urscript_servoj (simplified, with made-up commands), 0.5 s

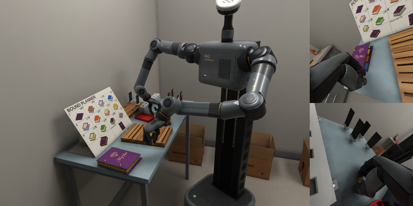R joints 53 100 -115 94 -60 64 6, 203 -479 16, 0 0 -100, -91 41 1, 34, tips 17 22 123, 26 72 125, 6 72 125, -13 40 67. L joints 53 30 -77 98 25 -61 65, 557 -67 88, 0 0 -100, -92 40 0, 6, tips 17 -34 123, 24 -56 124, 6 -57 124, -14 -42 56. Torso joints 757. Base. Camera 1095 661 639, -58 -74 -35, -77 63 -5
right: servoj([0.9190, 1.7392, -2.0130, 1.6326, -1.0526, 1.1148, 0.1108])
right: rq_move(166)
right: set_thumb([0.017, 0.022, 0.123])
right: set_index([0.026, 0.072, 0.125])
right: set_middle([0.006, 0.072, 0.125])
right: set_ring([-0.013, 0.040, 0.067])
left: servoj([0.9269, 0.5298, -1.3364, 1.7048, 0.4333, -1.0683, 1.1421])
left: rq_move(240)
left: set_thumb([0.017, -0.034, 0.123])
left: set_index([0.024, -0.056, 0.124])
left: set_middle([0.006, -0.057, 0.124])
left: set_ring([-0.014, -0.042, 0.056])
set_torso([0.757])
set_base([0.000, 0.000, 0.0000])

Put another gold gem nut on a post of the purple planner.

right: servoj([0.9201, 1.7440, -2.0126, 1.6393, -1.0560, 1.1165, 0.1134])
right: rq_move(204)
right: set_thumb([0.017, 0.029, 0.124])
right: set_index([0.026, 0.064, 0.125])
right: set_middle([0.006, 0.064, 0.125])
right: set_ring([-0.013, 0.040, 0.066])
left: servoj([0.9269, 0.5306, -1.3359, 1.7065, 0.4335, -1.0691, 1.1423])
left: rq_move(255)
left: set_thumb([0.019, -0.050, 0.117])
left: set_index([0.023, -0.047, 0.121])
left: set_middle([0.006, -0.048, 0.120])
left: set_ring([-0.013, -0.043, 0.056])
